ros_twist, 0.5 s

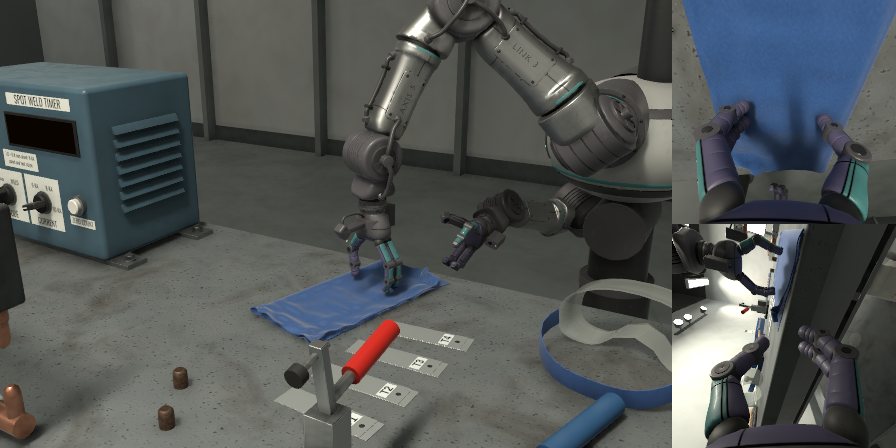R 206 187 870, 6 99 -12, 29 -13 -95, 24, tips 0 -18 96, 8 17 97, -8 17 97. L 256 351 880, -1 0 -100, 96 -26 -1, 56, tips 0 34 96, 8 -33 97, -8 -33 97. Camera -191 1132 1272, 51 -79 -33, -84 -54 -2

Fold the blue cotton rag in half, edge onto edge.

right_twist: {linear: {x: 0.004, y: -0.004, z: -0.005}, angular: {x: 0.03, y: 0.28, z: -0.04}}
right_gripper: {position: 0.024}
right_thumb: {thumb_x: 0.000, thumb_y: 0.000, thumb_z: 0.000}
right_index: {index_x: 0.000, index_y: 0.000, index_z: 0.000}
right_middle: {middle_x: 0.000, middle_y: 0.000, middle_z: 0.000}
left_twist: {linear: {x: 0.000, y: -0.003, z: -0.012}, angular: {x: 0.00, y: 0.00, z: 0.00}}
left_gripper: {position: 0.056}
left_thumb: {thumb_x: 0.000, thumb_y: 0.000, thumb_z: 0.000}
left_index: {index_x: 0.000, index_y: 0.000, index_z: 0.000}
left_middle: {middle_x: 0.000, middle_y: 0.000, middle_z: 0.000}
